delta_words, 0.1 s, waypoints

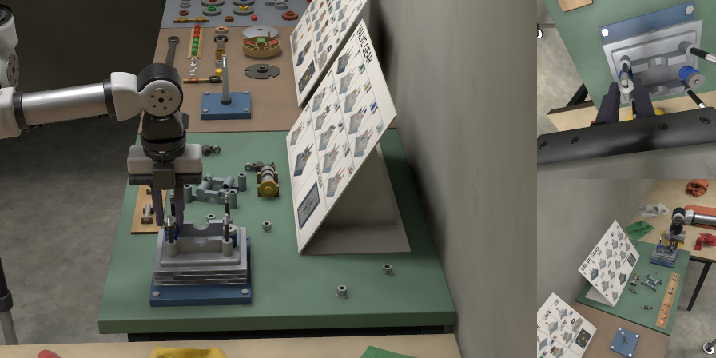R -167 780 1191, 0 100 0, 100 0 2, 20. Base. Camera 890, -1 51 86, 100 1 0

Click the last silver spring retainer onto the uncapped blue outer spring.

R down 6 tipaway 0 close 20 B500500500
